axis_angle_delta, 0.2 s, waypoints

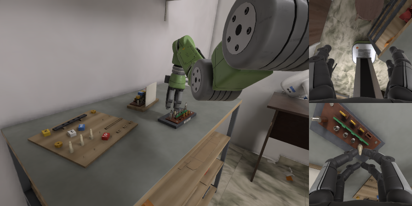R 207 -579 73, 10 2 -99, -17 99 1, 8, tips 18 -12 147, 18 11 147, -18 8 146, -18 -8 146. L 452 79 190, 0 0 -100, 0 -100 0, 126, tips 18 74 147, 18 -74 147, -18 -74 147, -18 74 147. Base. Camera 190 102 357, 13 -92 -37, -99 -16 6

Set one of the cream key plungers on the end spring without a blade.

right position: 0.0 0.0 0.0; gripper: 1.6; thumb: 0.0 -0.5 0.0; index: 0.0 0.5 0.0; middle: 0.0 0.7 0.0; ring: 0.0 -0.7 0.0
left position: 0.0 0.0 0.0; rotation: -0.73 -0.68 -0.03 0.1
base: 0.0 0.0 0.1
